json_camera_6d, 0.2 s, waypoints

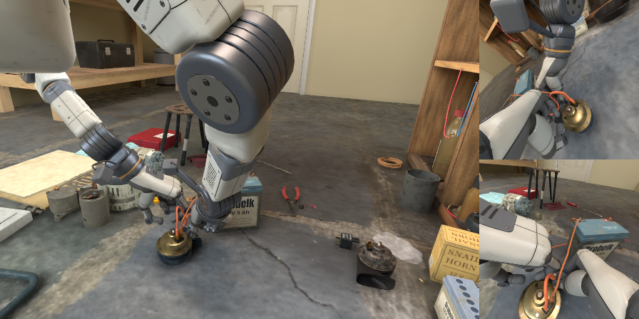R -110 166 649, -50 76 42, 32 -29 90, 0, tips 8 48 123, 18 45 124, 6 44 69, -10 41 62, -21 40 56. L -160 143 634, 1 92 38, -98 9 -19, 4, tips 18 -33 106, 18 -62 108, 7 -43 74, -10 -40 66, -21 -39 59. Camera 441, 4 -93 -37
{"right": {"position": [-0.110, 0.166, 0.649], "rotation": [-0.806, -0.583, 0.100, 0.319, -0.286, 0.903], "gripper": 0.000, "thumb": [0.008, 0.048, 0.123], "index": [0.018, 0.045, 0.124], "middle": [0.006, 0.044, 0.069], "ring": [-0.010, 0.041, 0.062], "little": [-0.021, 0.040, 0.056]}, "left": {"position": [-0.160, 0.143, 0.634], "rotation": [0.209, 0.373, -0.904, -0.978, 0.092, -0.188], "gripper": 0.004, "thumb": [0.018, -0.033, 0.106], "index": [0.018, -0.062, 0.108], "middle": [0.007, -0.043, 0.074], "ring": [-0.010, -0.040, 0.066], "little": [-0.021, -0.039, 0.059]}}

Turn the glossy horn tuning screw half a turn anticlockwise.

{"right": {"position": [-0.110, 0.172, 0.648], "rotation": [-0.806, -0.582, 0.110, 0.324, -0.278, 0.904], "gripper": 0.000, "thumb": [0.015, 0.055, 0.122], "index": [0.019, 0.040, 0.122], "middle": [0.006, 0.044, 0.068], "ring": [-0.010, 0.041, 0.061], "little": [-0.021, 0.040, 0.056]}, "left": {"position": [-0.175, 0.133, 0.636], "rotation": [0.310, 0.367, -0.877, -0.951, 0.130, -0.282], "gripper": 0.004, "thumb": [0.018, -0.033, 0.107], "index": [0.018, -0.062, 0.108], "middle": [0.007, -0.043, 0.073], "ring": [-0.010, -0.040, 0.065], "little": [-0.021, -0.039, 0.059]}}
